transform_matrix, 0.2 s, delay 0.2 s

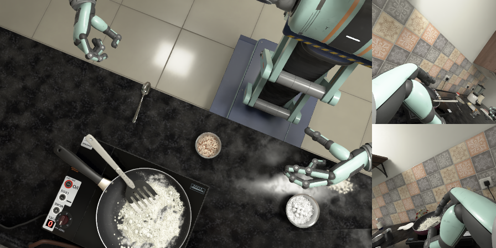R 347 -517 269, 29 86 -43, 92 -13 37, 16, tips 17 24 106, 17 67 108, 6 44 74, -10 41 67. L 406 -18 319, -8 -95 -30, -97 15 -21, 94, tips 15 8 124, 23 -99 126, 6 -102 125, -10 -40 66. Camera 569 -227 1111, -15 -6 -99, -38 92 0
right matrix: -0.257 0.922 0.290 0.347 0.501 -0.129 0.856 -0.517 0.826 0.365 -0.429 0.269; gripper: 0.016; thumb: 0.017 0.024 0.106; index: 0.017 0.067 0.108; middle: 0.006 0.044 0.074; ring: -0.010 0.041 0.067
left matrix: -0.241 -0.967 -0.083 0.406 -0.274 0.150 -0.950 -0.018 0.931 -0.207 -0.301 0.319; gripper: 0.094; thumb: 0.015 0.008 0.124; index: 0.023 -0.099 0.126; middle: 0.006 -0.102 0.125; ring: -0.010 -0.040 0.066

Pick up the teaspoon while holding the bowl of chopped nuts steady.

right matrix: -0.437 0.895 0.094 0.362 0.521 0.167 0.837 -0.507 0.733 0.415 -0.539 0.239; gripper: 0.014; thumb: 0.017 0.027 0.107; index: 0.017 0.065 0.108; middle: 0.006 0.044 0.075; ring: -0.010 0.041 0.066
left matrix: -0.211 -0.973 -0.094 0.412 -0.340 0.163 -0.926 -0.047 0.916 -0.163 -0.365 0.280; thumb: 0.015 0.008 0.125; index: 0.024 -0.102 0.125; ring: -0.010 -0.039 0.066
